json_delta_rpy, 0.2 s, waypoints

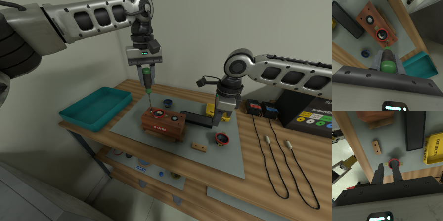R 425 -185 995, 0 -1 -100, 94 -35 1, 22. L 523 76 1103, 0 0 -100, -28 96 0, 29. Base. Head 0 40. Camera 125 1 1294, 77 1 -64, 1 -100 0

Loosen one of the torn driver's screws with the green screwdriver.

{"right": {"position": {"x": -0.4, "y": -0.1, "z": -0.4}}, "left": {"position": {"x": -1.0, "y": 0.0, "z": -7.0}, "rotation": {"roll": 0.0, "pitch": 0.0, "yaw": 11.0}, "grip": 0.00}}
